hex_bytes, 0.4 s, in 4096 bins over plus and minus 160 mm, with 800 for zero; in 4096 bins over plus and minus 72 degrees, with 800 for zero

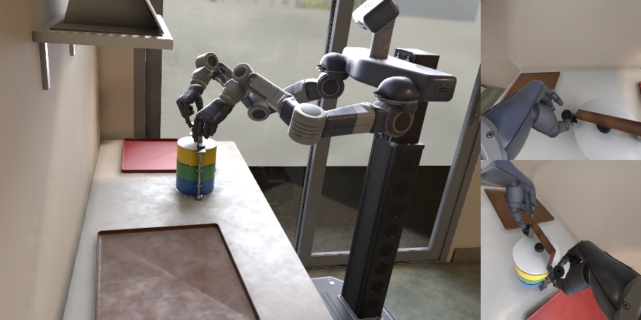R -124 487 1528, 19 97 -18, -67 0 -74, 11, tips 16 29 124, 15 65 125, 7 45 63, -10 43 56, -22 42 51. L -85 479 1362, -20 97 16, 63 0 78, 19, tips 15 -23 124, 15 -70 125, 6 -43 74, -10 -40 66, -22 -39 60. Base. Camera 706, 3 37 93, 100 -9 0

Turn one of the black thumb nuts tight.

80580181A800800800FFF8008008008008008008008008008008008008008008007FA800803800800800CCC800800800800800800800800800800800800800800800800800800
